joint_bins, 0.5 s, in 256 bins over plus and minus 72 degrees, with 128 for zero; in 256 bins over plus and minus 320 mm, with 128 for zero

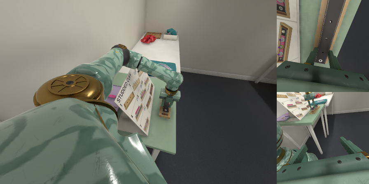R joints -39 41 11 129 -94 53 -94, 276 -215 71, 42 81 -42, 89 -45 3, 110. L joints 88 57 -104 98 105 -81 -69, 469 329 52, 0 0 -100, 71 -70 0, 37. Torso joints 330. Base. Head 60 45. Camera 110 71 569, 35 62 -70, 87 -50 0

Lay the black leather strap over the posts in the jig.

128 128 128 128 128 128 128 255 126 127 128 127 127 130 127 63 128 128 128 128 128 128
